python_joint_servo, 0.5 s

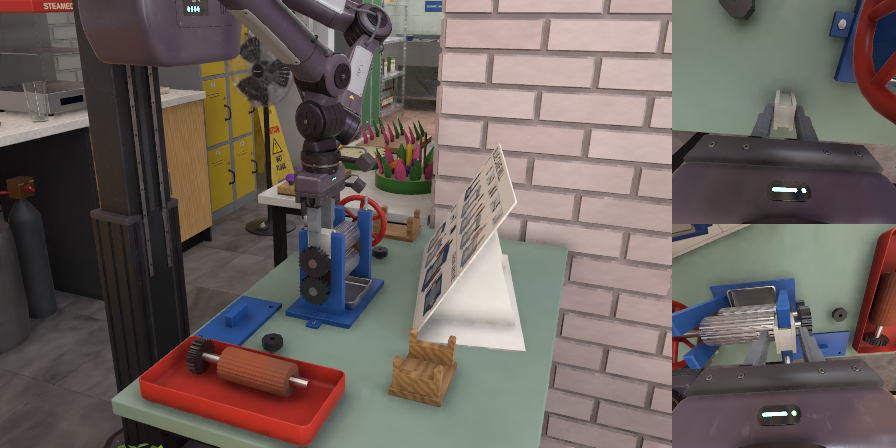R joints 91 15 -126 96 -54 -3 -15, 415 -62 164, 0 0 -100, 9 -100 0, 43. L joints 60 40 -120 103 -44 -32 -29, 286 167 41, 0 0 -100, 9 -100 0, 30. Torso joints 926. Base. Camera 907 -932 552, -44 83 -35, 88 47 0
right.servo_j([1.584, 0.266, -2.207, 1.684, -0.940, -0.055, -0.264])
right.gripper.move(0.043)
left.servo_j([1.054, 0.695, -2.092, 1.790, -0.775, -0.556, -0.506])
left.gripper.move(0.030)
torso.move(0.926)
base.move(0.000, 0.000, 0.000)

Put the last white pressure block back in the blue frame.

right.servo_j([1.587, 0.268, -2.206, 1.687, -0.942, -0.054, -0.262])
left.servo_j([1.054, 0.696, -2.093, 1.795, -0.773, -0.566, -0.504])
left.gripper.move(0.000)
base.move(0.000, 0.000, -0.001)
